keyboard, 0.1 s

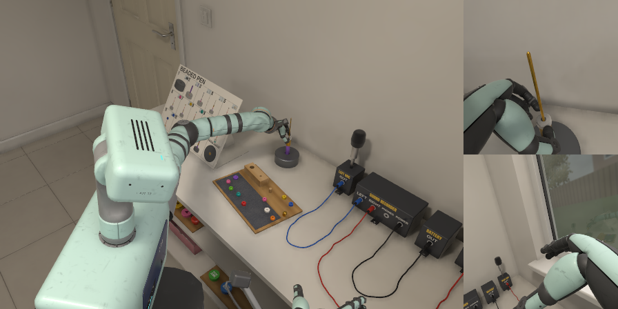R 151 543 332, 45 44 78, 90 -21 -39, 81, tips 13 -10 103, 18 89 104, 3 90 105. L 227 871 1218, 56 82 -11, -19 0 -98, 17, tips 14 -18 91, 14 -58 92, 5 -37 58. Base. Camera 981, 0 62 79, 100 0 0

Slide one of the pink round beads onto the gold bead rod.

-
